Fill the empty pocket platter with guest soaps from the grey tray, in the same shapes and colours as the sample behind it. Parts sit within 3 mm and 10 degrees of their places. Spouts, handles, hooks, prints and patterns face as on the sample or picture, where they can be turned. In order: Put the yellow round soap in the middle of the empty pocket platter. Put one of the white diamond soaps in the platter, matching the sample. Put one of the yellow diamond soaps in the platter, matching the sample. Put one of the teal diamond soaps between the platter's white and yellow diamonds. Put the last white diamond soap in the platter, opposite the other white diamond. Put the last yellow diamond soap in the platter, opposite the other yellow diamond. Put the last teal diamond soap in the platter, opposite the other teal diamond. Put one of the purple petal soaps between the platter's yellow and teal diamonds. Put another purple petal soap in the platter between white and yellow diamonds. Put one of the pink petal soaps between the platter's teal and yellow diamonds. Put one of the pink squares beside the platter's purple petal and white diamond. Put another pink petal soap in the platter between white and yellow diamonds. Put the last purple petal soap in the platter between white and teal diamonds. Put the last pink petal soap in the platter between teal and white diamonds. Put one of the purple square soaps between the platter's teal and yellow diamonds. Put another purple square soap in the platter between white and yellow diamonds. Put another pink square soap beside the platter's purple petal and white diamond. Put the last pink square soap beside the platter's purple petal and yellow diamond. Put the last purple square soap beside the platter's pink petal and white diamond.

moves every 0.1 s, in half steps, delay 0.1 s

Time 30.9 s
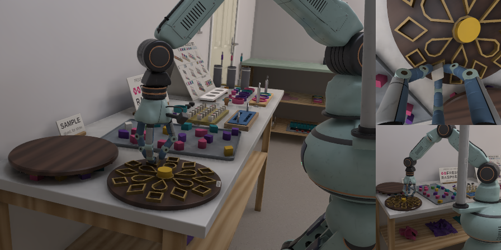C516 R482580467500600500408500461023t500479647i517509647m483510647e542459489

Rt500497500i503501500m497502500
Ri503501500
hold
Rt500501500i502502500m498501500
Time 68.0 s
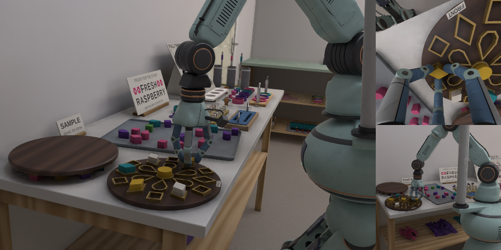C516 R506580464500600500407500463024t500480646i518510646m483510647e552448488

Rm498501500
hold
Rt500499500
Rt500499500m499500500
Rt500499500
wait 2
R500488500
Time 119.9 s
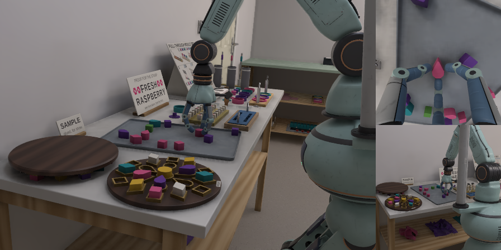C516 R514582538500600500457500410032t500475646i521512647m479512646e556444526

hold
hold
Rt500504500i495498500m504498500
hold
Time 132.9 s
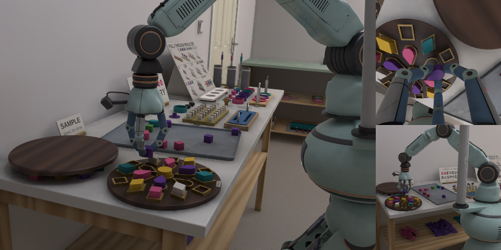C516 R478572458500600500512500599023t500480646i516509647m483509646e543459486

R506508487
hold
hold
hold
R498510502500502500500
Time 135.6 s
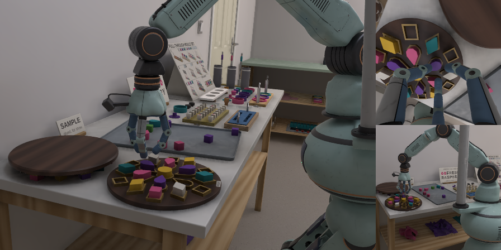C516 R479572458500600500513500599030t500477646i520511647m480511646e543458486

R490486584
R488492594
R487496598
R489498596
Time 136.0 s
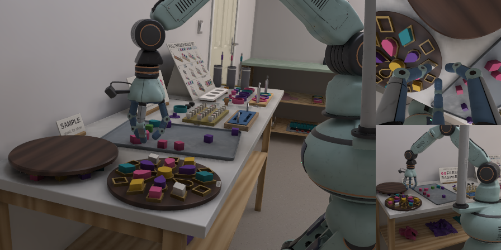C516 R477568475500600500514500599032t500476646i521512647m479512646e544455495

R489500598502502500500
R489502598
R487504598
R488508594
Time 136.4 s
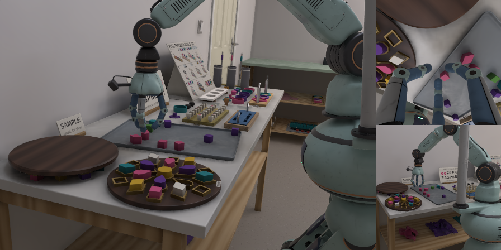C516 R474568497500600500515500599032t500476646i521512647m479512646e543455505

R489512590500502500500
R491518579
R492522565
R495528546
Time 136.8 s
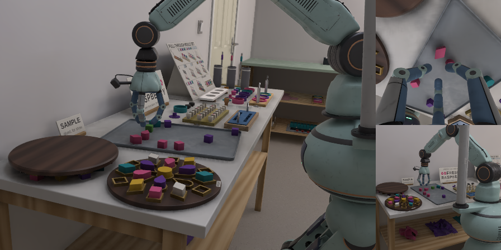C516 R472571516501600500516500599032t500476646i521512647m479512646e542458514

R497528527
R498518513
hold
hold
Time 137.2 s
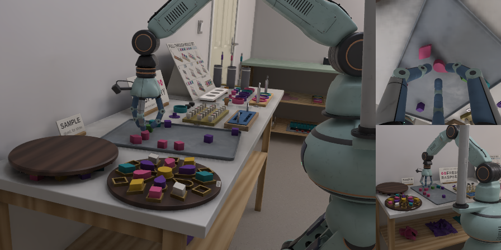C516 R471576523501600500516500599032t500476646i521512647m479512646e539461517

hold
hold
R500512498500502500500
R500524498
R500528500
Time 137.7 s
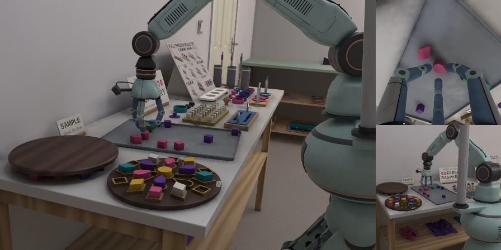C516 R471578523500600500517500599032t500476646i521512647m479512646e539462517

R500526500
R500518500
R500510500
hold
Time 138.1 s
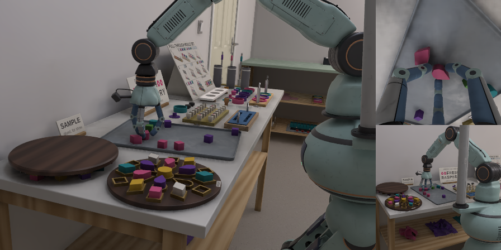C516 R471582523500600500517500599032t500476646i521512647m479512646e537465517

R502502500
Rt500504500i495497500m504498500
R500500500
Rt500504500m504498500
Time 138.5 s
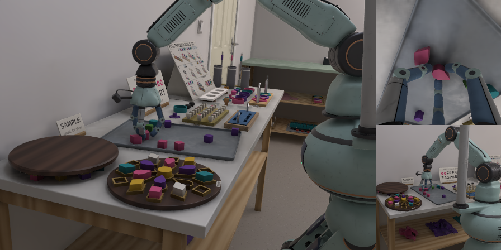C516 R471583523500600500517500599028t500478646i519511647m481511646e537465517

Rt500504500i495497499m504498500
Rt500501499i497498498m502498499
Rt500504498i493496497m506496497
Ri492496496m507496496
Rt500505498i493496497
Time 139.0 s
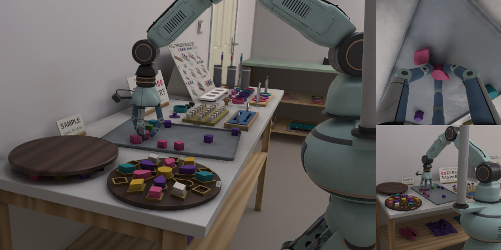C516 R471582523500600500517500599023t500480646i517509647m483510647e537465517

Rm506497497
hold
hold
R500488500
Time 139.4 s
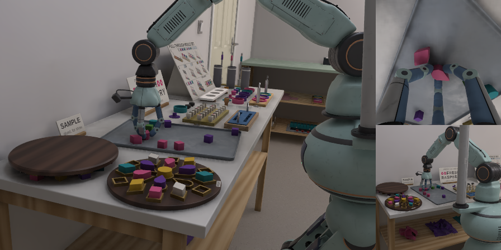C516 R471583523500600500517500599023t500480646i517509646m483509646e537465517

R500474500
R502462498500496500500
R502458491500492500500
R509462474500484500500
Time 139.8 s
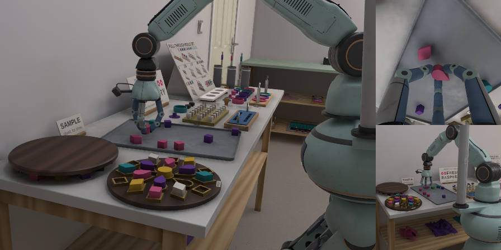C516 R471577522500600500515500599023t500480646i517509646m483509646e539462517

R517468454500476500500
R525478432500470500500
R530486416500470500500
R533490410500472500500
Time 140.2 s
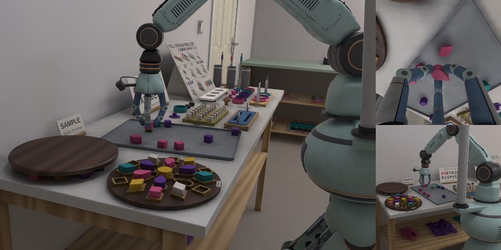C516 R475571511500600500496500600023t500480646i517509646m483509646e543455512

R537494407500472498500
R536498405500472498500
R536500405498472500500
R536500403498470500500
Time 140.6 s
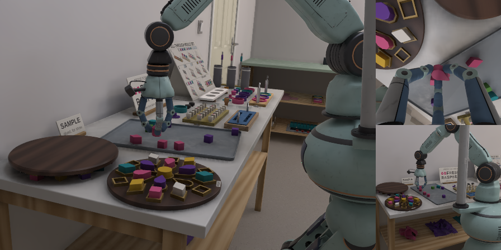C516 R482570493500600501478499598023t500480646i517509646m483509646e547451503

R536500405500470498500
R536500405500472498500
R536500405498472500500
R536500405498472500500
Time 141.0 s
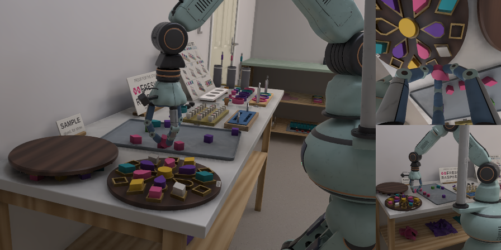C516 R491570469500600501455499589023t500480646i517509646m483509646e550448493

R534502406500472500500
R534504406500472498500
R531506412498472498500
R528510425498470500500
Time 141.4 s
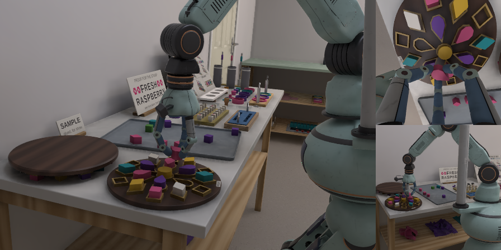C516 R499570449500600501437500578023t500480646i517509646m483509646e552448483

R524512438498472500500
R516514458500476500500
R509516474500480500500
R504510487498488498500
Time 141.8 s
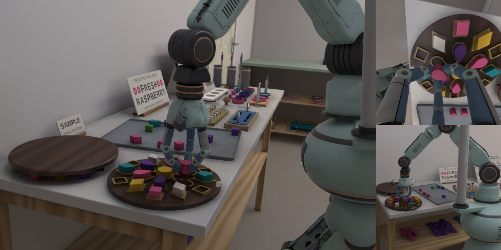C516 R503573438500600501424499565023t500480646i517509646m483509646e553450476

hold
hold
R500508502
R500516502
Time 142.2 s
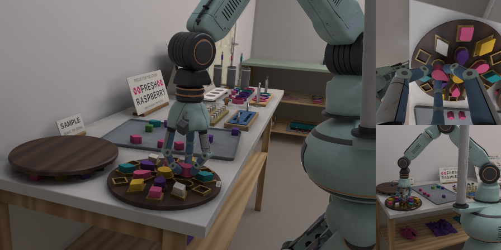C516 R504574436500600500421500561023t500480646i517509646m483509646e553451475

R500520502
R500520502
R498516502500500502500
R498512500
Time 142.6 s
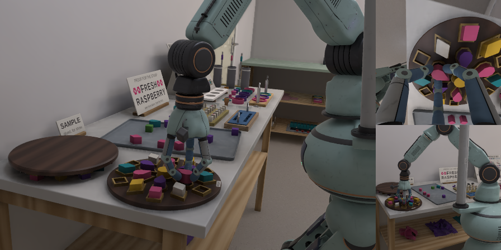C516 R504578437500600500421500561023t500480646i517509646m483509646e551453474

R500508500
R502506500t500504498i496497498m504498498
Rt500501499i498499499m501499499
Rt500499500i501501500m499500500
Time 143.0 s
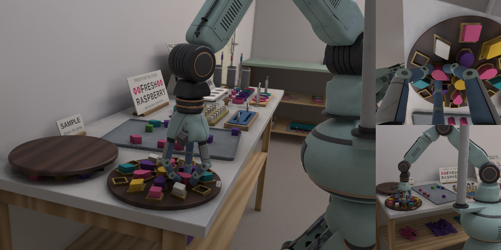C516 R504580437500600500421500561023t500480646i517509647m483510646e551454474

Rt500498500i502501500m498501500
Rt500498500
hold
Ri501501500
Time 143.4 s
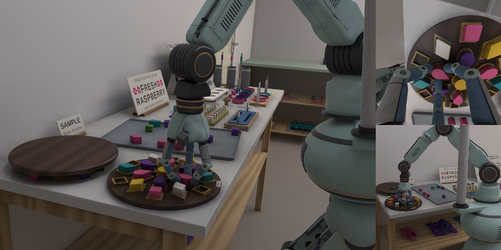C516 R504580437500600500421500561027t500478646i519510647m481511646e551454474

Ri501501500
hold
R500498500t500500501m499501501
R500488500
R500476500
R500468502
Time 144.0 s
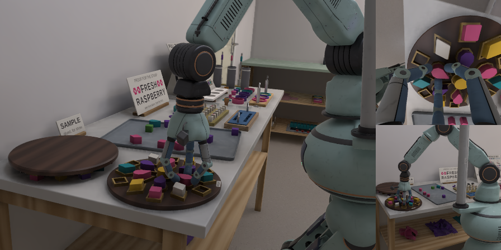C516 R504579437500600500421500561029t500477647i520511647m480511647e551454474

R504464509
R509466527
R518470547t500498500i501501500m499501500
R526478568
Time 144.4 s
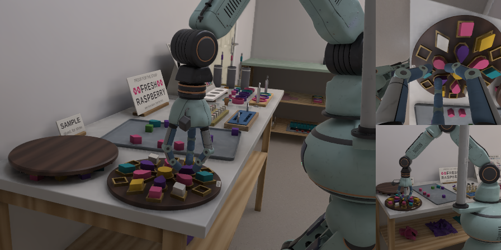C516 R504572438500600500421500561030t500477647i520511647m480512647e555449477

R531486584500502500500i501501500
R535492593
R538494597
R538496597502502498500
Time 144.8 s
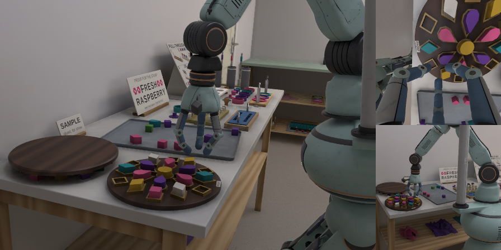C516 R511568457499600499421500561032t500475647i521512647m479512647e560441487

R538498598
R536500597
R535500595
R538500597
